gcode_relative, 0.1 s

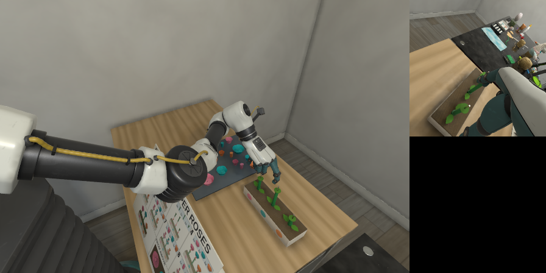R 242 -710 160, -4 -4 -100, -82 -57 5, 96, tips 15 -11 123, 23 102 125, 6 104 126, -10 40 66, -22 39 60. Base. Camera -193 -487 697, 77 -5 -63, -10 -99 -5

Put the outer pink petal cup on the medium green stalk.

G4 P0
